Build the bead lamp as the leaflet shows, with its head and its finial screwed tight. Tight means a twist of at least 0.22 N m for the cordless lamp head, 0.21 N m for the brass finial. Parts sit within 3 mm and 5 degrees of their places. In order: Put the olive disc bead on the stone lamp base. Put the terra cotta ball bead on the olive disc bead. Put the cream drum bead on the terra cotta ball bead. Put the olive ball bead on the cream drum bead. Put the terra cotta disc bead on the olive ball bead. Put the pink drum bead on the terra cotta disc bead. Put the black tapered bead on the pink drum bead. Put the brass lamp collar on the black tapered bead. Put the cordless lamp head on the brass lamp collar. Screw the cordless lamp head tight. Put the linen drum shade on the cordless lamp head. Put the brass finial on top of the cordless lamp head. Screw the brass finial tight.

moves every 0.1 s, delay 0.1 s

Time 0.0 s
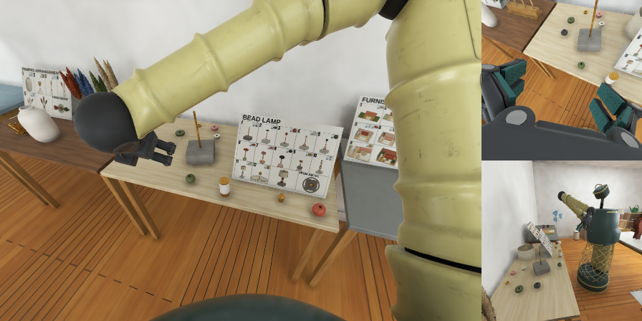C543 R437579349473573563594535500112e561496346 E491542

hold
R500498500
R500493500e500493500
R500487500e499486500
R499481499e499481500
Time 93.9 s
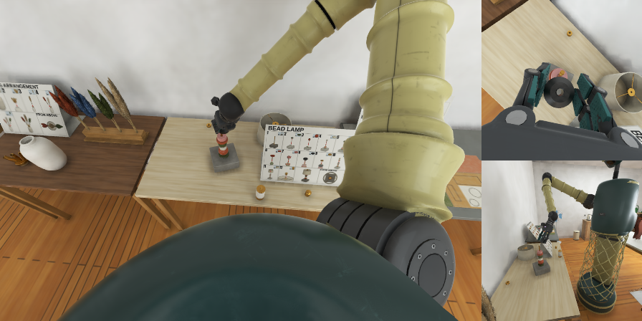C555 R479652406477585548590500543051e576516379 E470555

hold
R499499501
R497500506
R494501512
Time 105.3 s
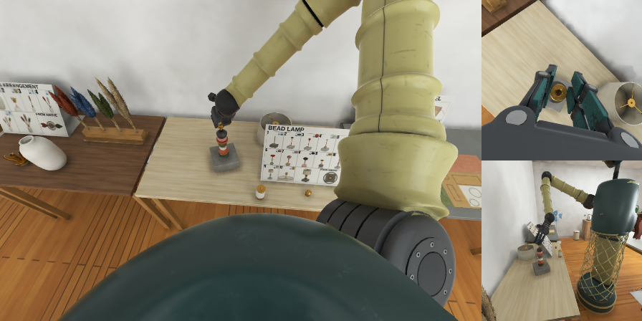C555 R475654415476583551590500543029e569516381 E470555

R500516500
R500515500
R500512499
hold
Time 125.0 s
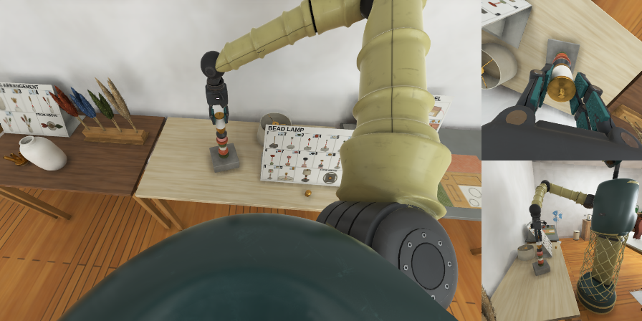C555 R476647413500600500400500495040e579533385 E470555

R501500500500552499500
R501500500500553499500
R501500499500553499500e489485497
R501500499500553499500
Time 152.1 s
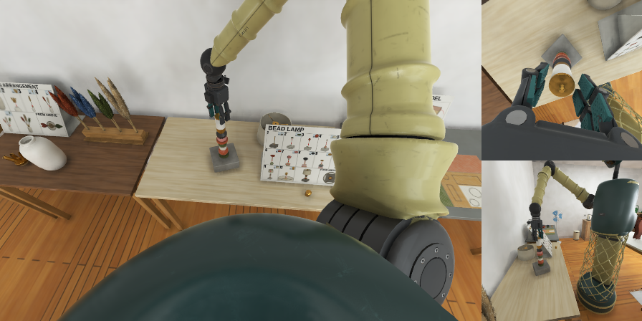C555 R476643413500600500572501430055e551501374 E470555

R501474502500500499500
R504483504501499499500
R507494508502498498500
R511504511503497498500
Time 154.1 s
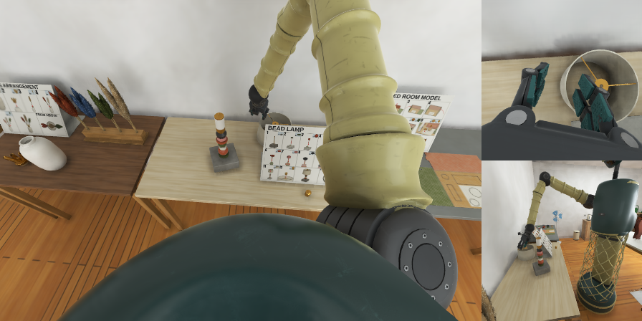C555 R524683461509587549591512461055e543524386 E470555

R509510509504498500500
R505505504
R501501501501499500500
hold
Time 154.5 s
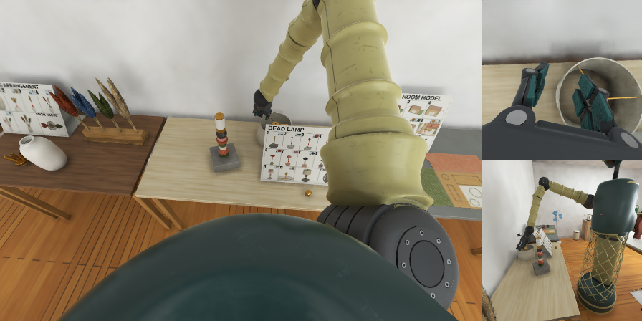C555 R528688466508584553593514465055e554532389 E470555

R499499499501500500500
hold
hold
R499508500500500500483
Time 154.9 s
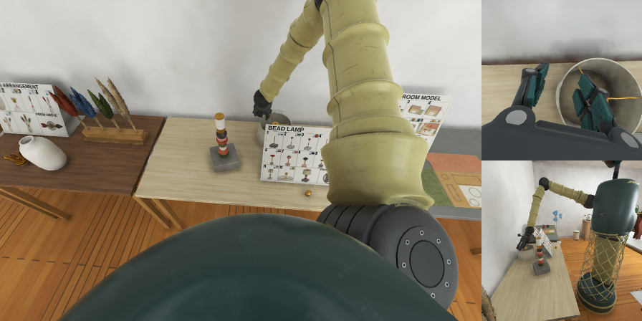C555 R528688465508584554593514465055e555532389 E470555

R499517500
R499522499
R499522499e498519505
R500519499e498518505
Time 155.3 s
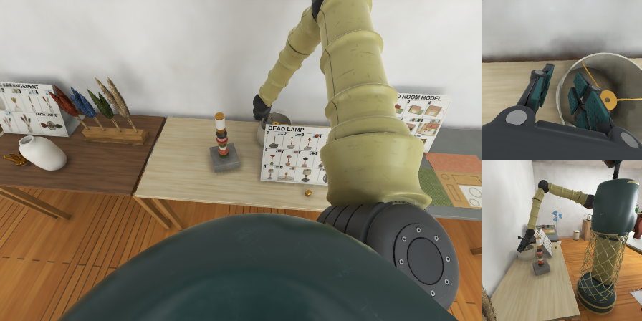C555 R528695465508584554592514465038e555538390 E470555

R499515499
R499508499
hold
R500499500
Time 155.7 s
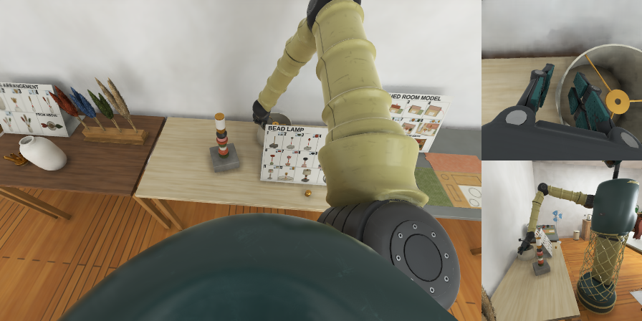C555 R528701465508584554593514465038e554544392 E470555

hold
R499499499500500500462
hold
R500499500
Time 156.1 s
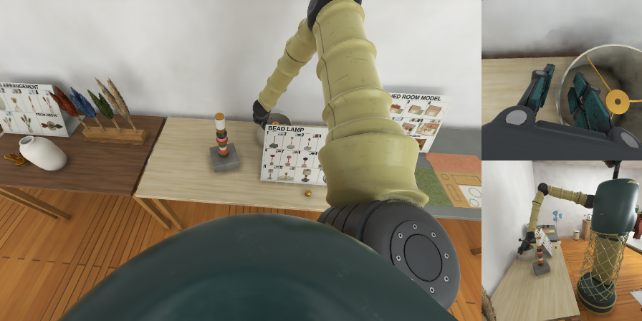C555 R528701465508584554593514465028e555544392 E470555

R500499500
hold
hold
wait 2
R499490499
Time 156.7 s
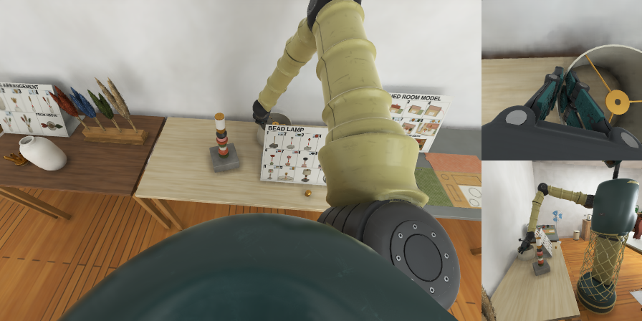C555 R528701465508584554593514465008e554544392 E470555

R498480499
R494470498
R488462496500499499500e487466491
R481453495500498499500e480457487
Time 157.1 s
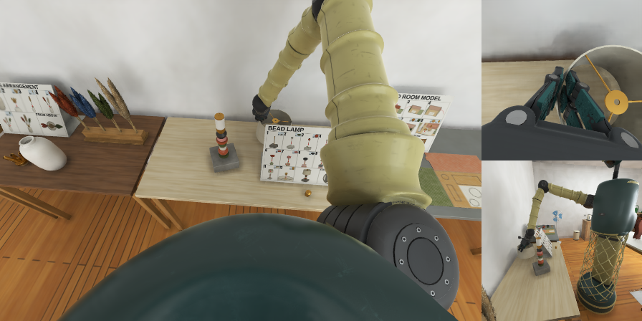C555 R526692465507584554593515465008e555538390 E470555

R476447494500497499500e475451483
R473441493499497500500e470447479
R471438492499497500500e465445475
R471437493500498499500e459445470
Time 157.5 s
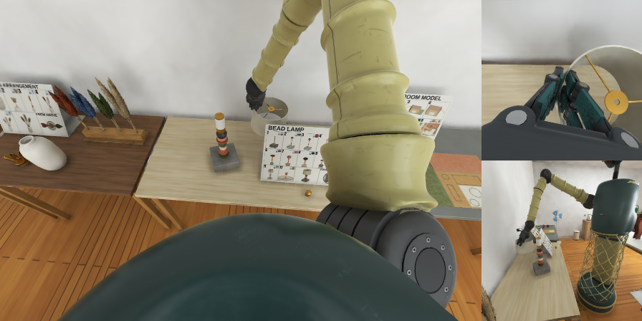C555 R516668462504584554594515469008e547518383 E470555

R471437493500498499500e453448465
R471438492500497499500e446449459
R470437491500497499500e455453458
R469438489500497499500e481459463
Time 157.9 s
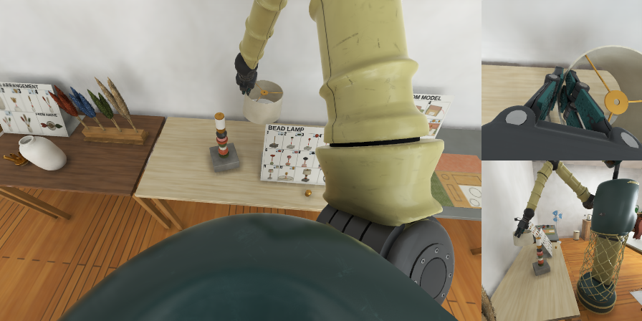C555 R504642459503584554595514473008e530495369 E470555

R469440487500496500500e507464469
R468443483499496500500e522468474
R467447480499495500500e526473476
R465453476500495500500e520477477
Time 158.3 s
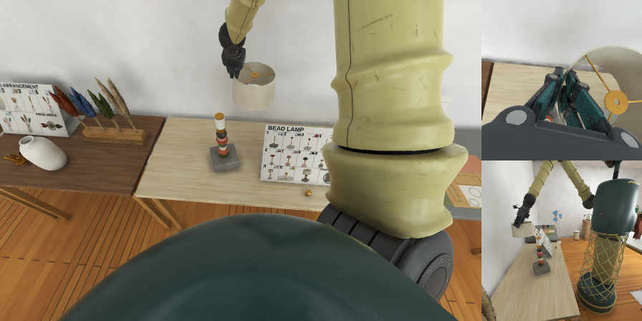C555 R490616453500584554597514478008e530479355 E470555

R465461472500495500500e512480478
R470472472500496500500e503484481
R476483475499496499500e498488485
R483492480499497500500e496492489
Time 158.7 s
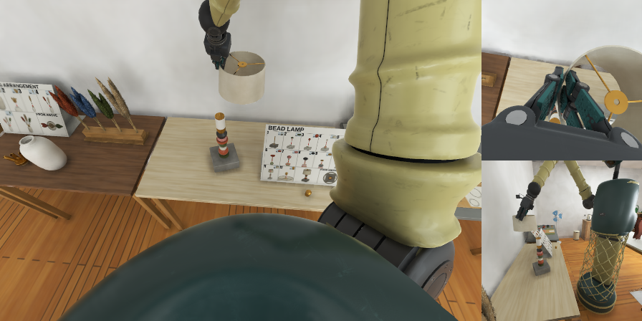C555 R478602441496584555598514485008e535470346 E470555

R487496485500498500500e496494492
R488498484500498500500e494495492
R486498481500497500500e491494490
R481499474500496499500e486493486
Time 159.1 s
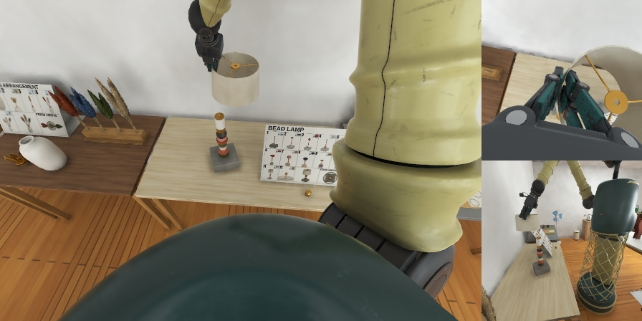C555 R472600434494584554598514488008e532466340 E470555

R477500468500496499500e482492483
R475501468500496499500e479492483
R476503471499496500500e479494485
R482506479499497500500e482498490
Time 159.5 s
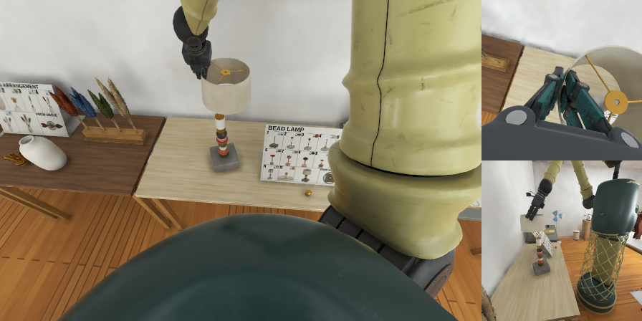C555 R461601420491584554599514495008e522462332 E470555

R487509487500498500500e484501495
R489512491500498500500e481503497
R490517492
R491527493500499500500
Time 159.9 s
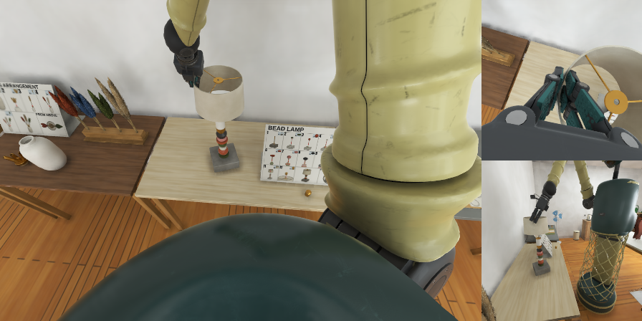C555 R455606415489584553599514498008e512464329 E470555

R493536495
R497539497500499499500e468520511
R500536499e495520527
R502528501e508517530
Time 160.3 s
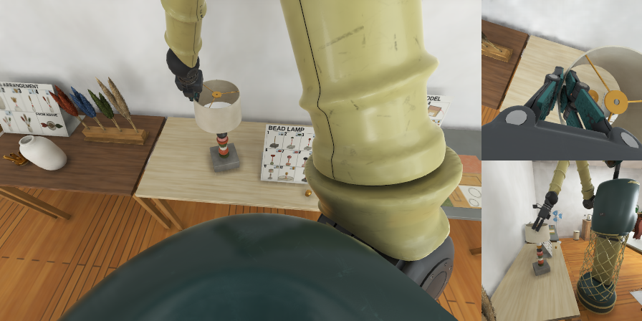C555 R454620414489584553599513499008e501469331 E470555

R502519501e508513522
R500509499e504506511
Re500502503
hold
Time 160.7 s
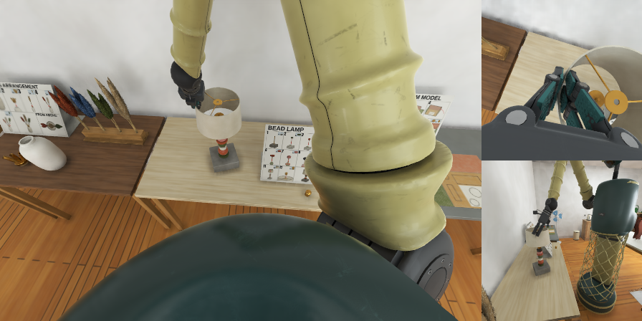C555 R454628414489584553599514499008e503475341 E470555

hold
hold
hold
R500499499
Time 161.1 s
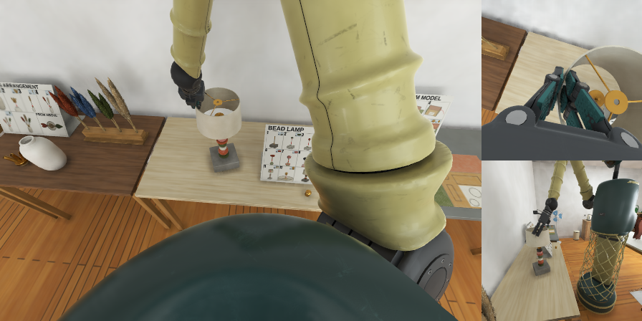C555 R454628414489584553599514499008e503475341 E470555

hold
R501500499
hold
R500500500
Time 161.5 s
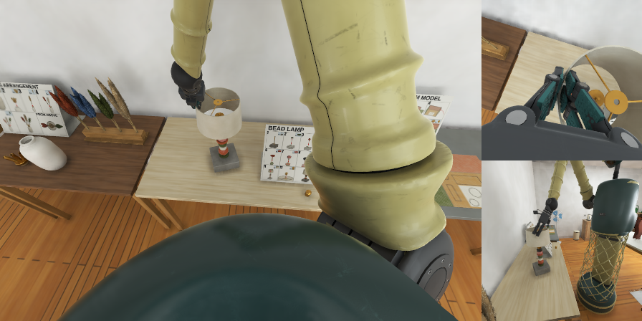C555 R454628414489584553599514499008e503475341 E470555

hold
R499504499
R500512499500500499500e495508507
R500520500500500498500
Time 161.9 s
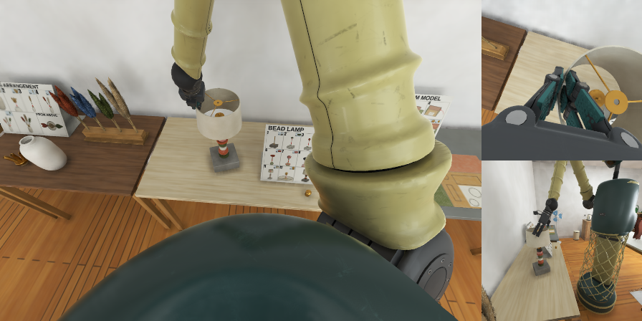C555 R454630414489584553599513499008e503477343 E470555

R499524500500500498500
R499524499499500498500
R500518499
R500510500
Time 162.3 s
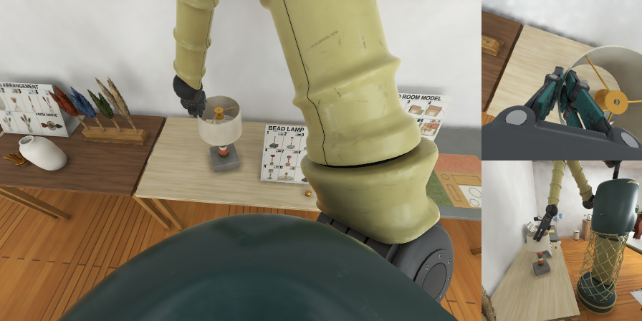C555 R454639413491585552599511499008e501482348 E470555

R500504499
hold
hold
hold
hold
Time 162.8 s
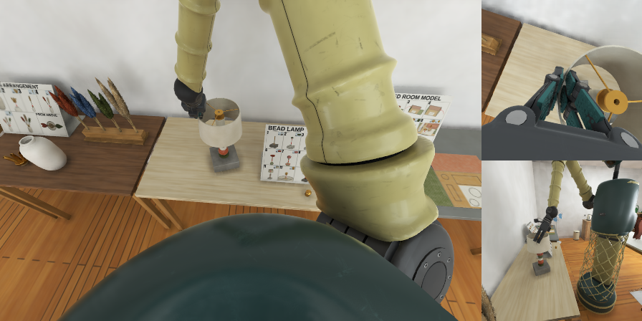C555 R454641413491585552599511499008e501484351 E470555

R500500500
R500502500
R500504500
R500504500
R500504499
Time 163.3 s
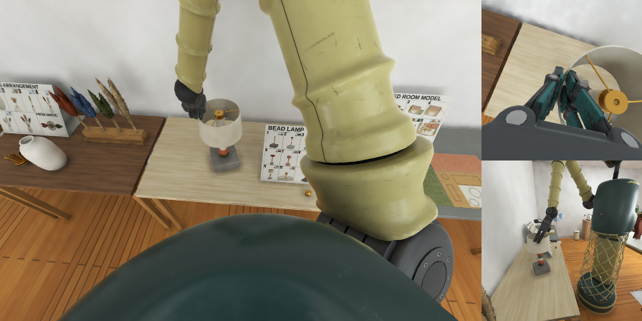C555 R454642414491585552599511499008e501485352 E470555

R500505499
R500505499e496504502
R500505500
R500504500
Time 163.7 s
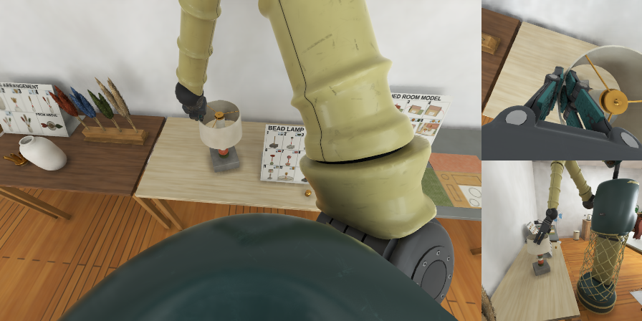C555 R454645414491585552599511499008e501487354 E470555

R500502499
hold
hold
hold
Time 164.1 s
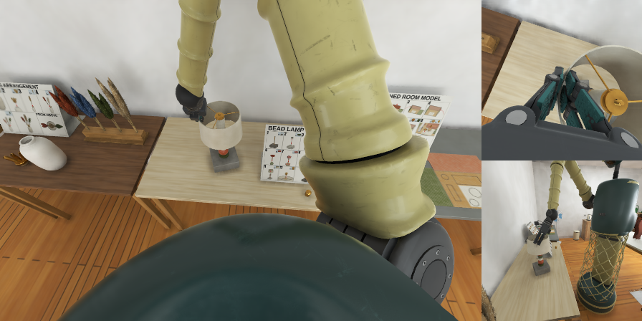C555 R454646414491585552599511499008e501488354 E470555

R500500500500500500532
hold
hold
hold
hold
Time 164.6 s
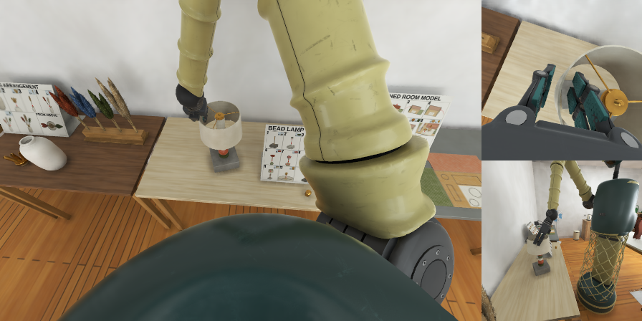C555 R454646414491585552599511499040e501488354 E470555

hold
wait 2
Re506502504
Re518505512
Re528508519
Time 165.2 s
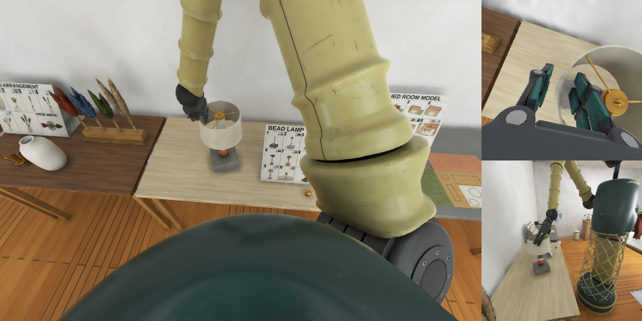C555 R454645414491585552599511499040e502488355 E470555

R501500500e532510521
R500501500e533513522
Re534515522
Re534516522
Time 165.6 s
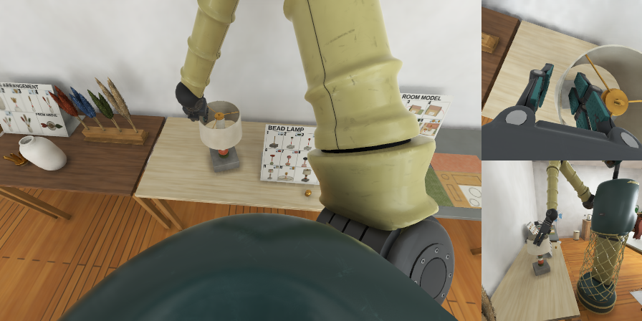C555 R454646414491585552599511499040e515492363 E470555

Re534518521
Re533520520
Re533522519
R499500499e532524519
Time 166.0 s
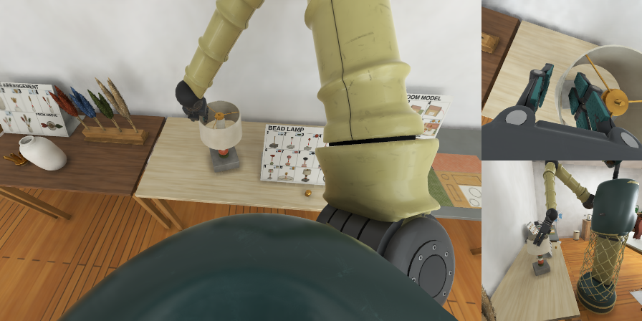C555 R454645414492585552599511499040e529499372 E470555

Re531525517
Re529526516
Re528527515
Re527528514
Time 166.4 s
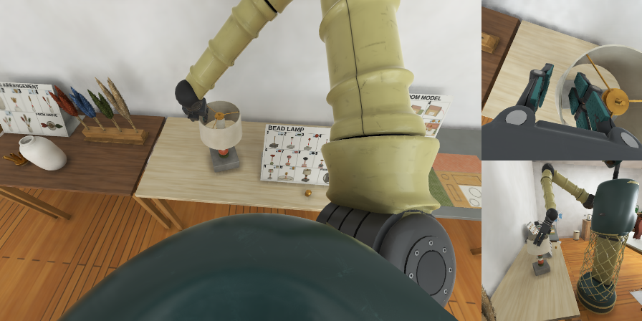C555 R454645413492585552599511499040e542510380 E470555

Re526529513
R500500500e521525510
Re513516506
hold
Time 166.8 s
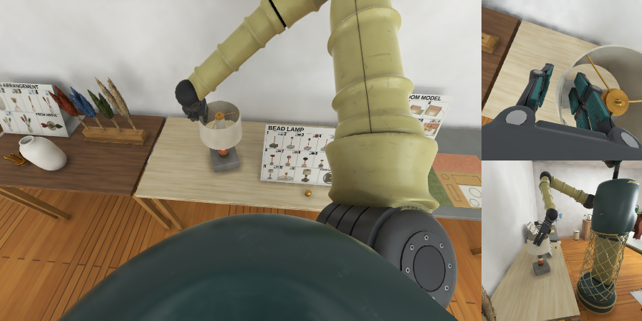C555 R454645414492585552599511499040e553521385 E470555

hold
R499491499500500500512
R500482499
R500473500
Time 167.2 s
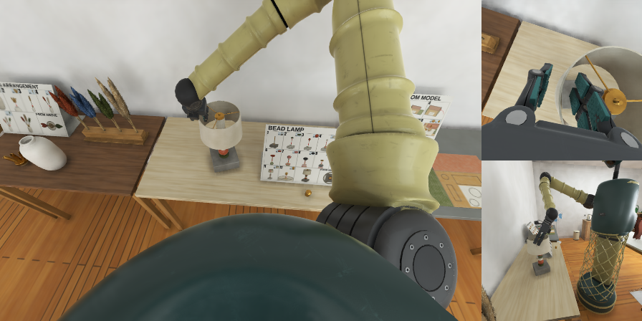C555 R454643414491585552599511499050e555522385 E470555

R500468499
R503466498
R508469496499501500500
R515476494498501499500
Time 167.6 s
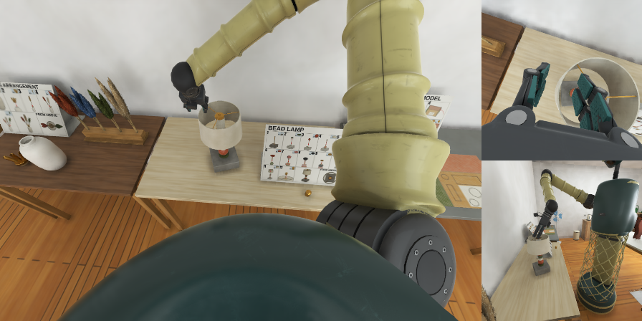C555 R455630413491585552599511499052e559515382 E470555

R521482491497502499500
R526490489497502499500
R531496486496502499500
R540502483495503499500
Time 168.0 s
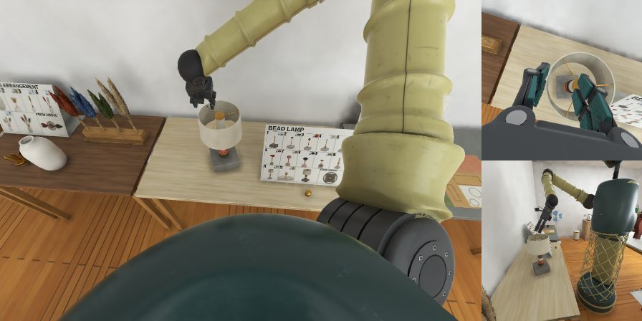C555 R465623409493587549599510496052e570510377 E470555

R546506481494504499500
R547510480494504499500
R543511482494503499500
R536511484495503499500
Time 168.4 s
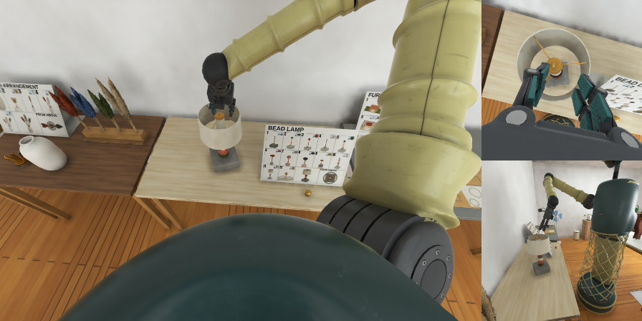C555 R484626401496591542599509490052e588513373 E470555

R529509487496502499500
R521507491497502499500
R516505493
R517506492498501499500
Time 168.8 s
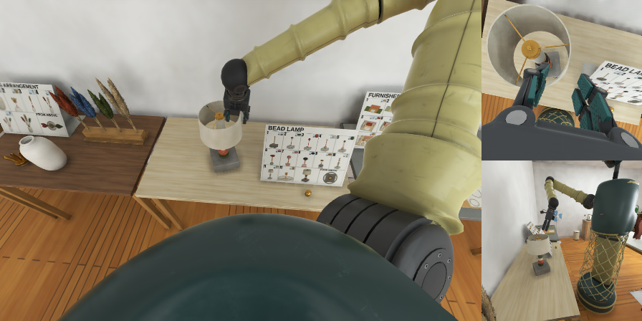C555 R497630396498593537599508487052e603518369 E470555

R523509489496502499500
R531514486495503500500
R537518484495503500500
R544525481495503500500
